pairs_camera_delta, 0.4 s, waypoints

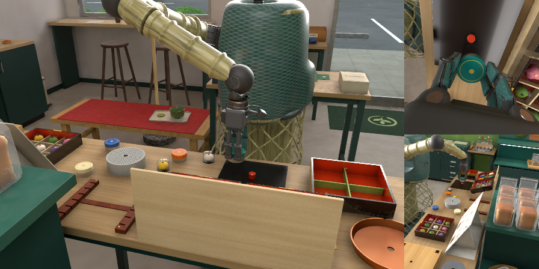R 108 49 1105, 1 90 43, -37 40 -84, 55. Base. Camera 1460, -1 -91 -42

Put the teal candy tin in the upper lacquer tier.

position x=+138 y=+25 z=-55 rotation rx=-0.1 ry=-3.0 rz=-1.8 grip=-5 | base forward=+0 left=+0 turn_left=+0.0
